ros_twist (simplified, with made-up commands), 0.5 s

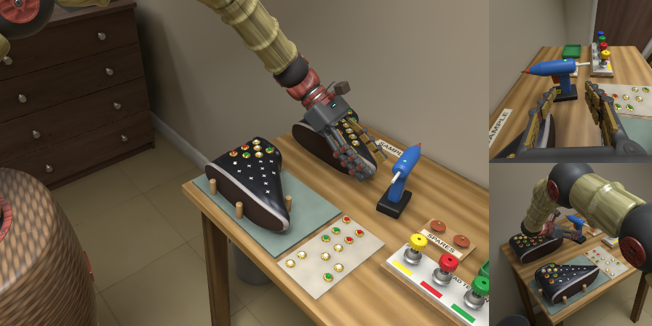R 824 -77 110, 30 -78 -55, -94 -34 -4, 65. Camera 226 -577 694, 38 68 -63, 88 -48 0

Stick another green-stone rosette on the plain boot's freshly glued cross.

twist: {linear: {x: -0.164, y: -0.067, z: -0.038}, angular: {x: 0.97, y: 0.10, z: -0.48}}
gripper: {position: 0.024}
